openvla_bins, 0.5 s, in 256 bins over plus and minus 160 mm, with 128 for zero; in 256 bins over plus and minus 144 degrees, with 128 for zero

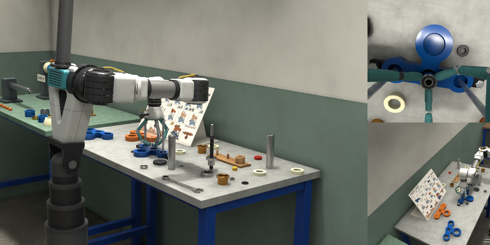R -131 125 2475, -2 98 21, -29 -20 93, 27, tips 0 -20 166, 17 10 166, -17 10 166. Base. Camera 644, 1 -98 -21

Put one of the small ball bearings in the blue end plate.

127 136 128 128 128 128 19 128 128 128 128 128 128 128 128 128 128 128 128
